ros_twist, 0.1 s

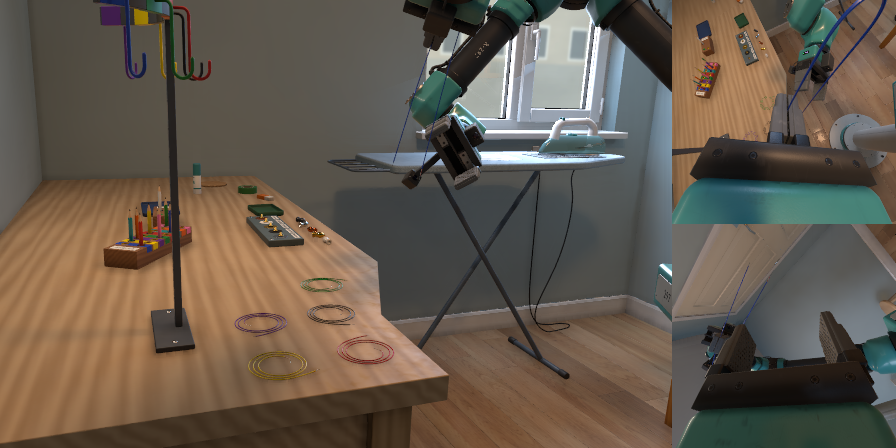R 536 -36 1023, 3 99 -12, -55 -9 -83, 80. L 567 73 1197, 21 -84 -51, -95 -5 -31, 0. Camera 528 916 1122, 19 -96 -22, -98 -20 3

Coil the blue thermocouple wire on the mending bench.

right_twist: {linear: {x: 0.016, y: 0.024, z: 0.001}, angular: {x: 0.27, y: 0.25, z: 0.08}}
right_gripper: {position: 0.080}
left_twist: {linear: {x: -0.020, y: -0.067, z: 0.026}, angular: {x: 0.07, y: -0.04, z: -0.10}}
left_gripper: {position: 0.001}
